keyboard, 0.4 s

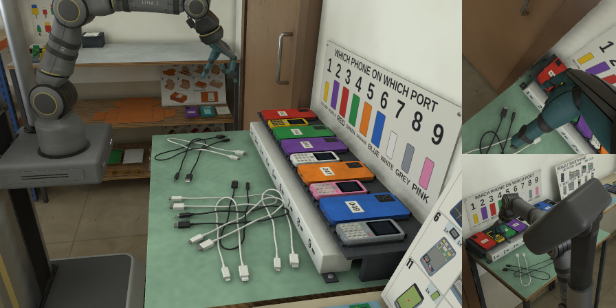R -27 308 1059, -21 98 0, 93 20 29, 61, tips 13 -11 103, 13 89 104, 5 36 63. Base. Camera 502, 1 46 89, 100 -1 0

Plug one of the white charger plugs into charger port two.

> d18 f35 s141 i3 q2 l7
